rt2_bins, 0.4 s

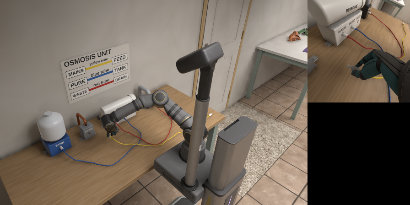R 509 256 64, 38 28 -88, 0 -95 -30, 3, tips 13 28 104, 13 50 106, 5 38 53. Base. Camera -493 802 1074, 61 -56 -56, -66 -75 2

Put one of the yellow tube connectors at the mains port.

0 128 127 128 129 128 128 255 128 128 128 128 128 128 128 128 128 127 164 127
